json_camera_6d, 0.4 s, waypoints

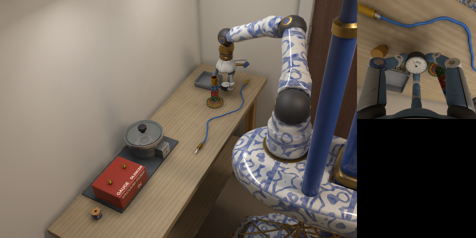R 224 -159 1728, 8 76 64, -63 54 -56, 43, tips 0 -30 146, 25 15 146, -26 15 146. Base. Camera 1066, -9 -76 -64
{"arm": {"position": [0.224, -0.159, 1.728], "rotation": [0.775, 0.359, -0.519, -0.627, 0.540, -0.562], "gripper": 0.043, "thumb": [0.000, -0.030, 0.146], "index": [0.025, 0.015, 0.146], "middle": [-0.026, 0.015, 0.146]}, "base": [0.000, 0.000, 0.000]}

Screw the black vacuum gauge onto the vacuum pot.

{"arm": {"position": [0.187, -0.240, 1.617], "rotation": [0.868, 0.265, -0.420, -0.491, 0.589, -0.643], "gripper": 0.028, "thumb": [0.000, -0.014, 0.140], "index": [0.006, 0.004, 0.137], "middle": [-0.007, 0.004, 0.137]}, "base": [0.000, 0.000, 0.000]}
